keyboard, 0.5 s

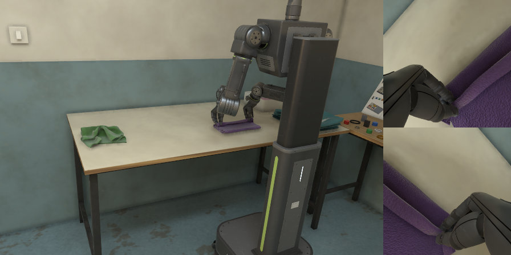R 380 618 1826, 12 96 -24, -43 27 86, 1, tips 12 30 106, 16 44 106, 3 44 106, -11 39 102, -23 40 92. L 201 620 1732, 12 96 -25, 42 -28 -86, 1, tips 12 -30 106, 17 -43 106, 3 -45 106, -10 -38 103, -23 -40 92. Base. Camera 658, 2 36 93, 100 -6 0

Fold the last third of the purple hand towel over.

R> a1 w1 i1 z33 thumb -3 -42 10 index 1 34 5 middle 0 25 3 ring 0 22 1 little 0 24 0 L> r1 w1 i1 z33 thumb -2 42 9 index 1 -32 5 middle -1 -26 2 ring -1 -25 2 little -1 -22 0
